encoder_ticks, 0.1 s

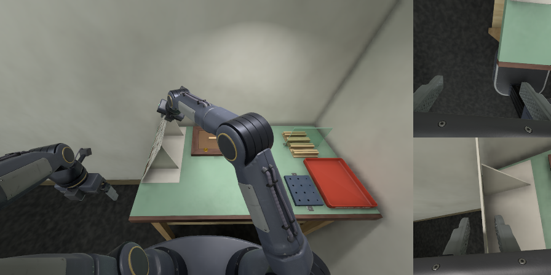R joints -43 58 -16 55 4 38 38, 637 191 1113, 50 43 -75, 0 -87 -50, 35. L joints 28 -7 -1 121 -21 58 -19, 277 386 1042, 0 0 -100, 0 -100 0, 110. Torso joints 559. Base. Head 0 46. Camera 53 2 1574, 70 0 -72, 0 -100 0
1558,2712,1866,2677,2091,2476,2485,35,2369,1971,2042,3419,1811,2709,1832,110,559,0,0,2048,2047,2570

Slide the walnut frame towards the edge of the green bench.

1558,2713,1867,2676,2091,2477,2485,40,2369,1971,2042,3419,1812,2709,1832,110,559,0,0,2048,2049,2570
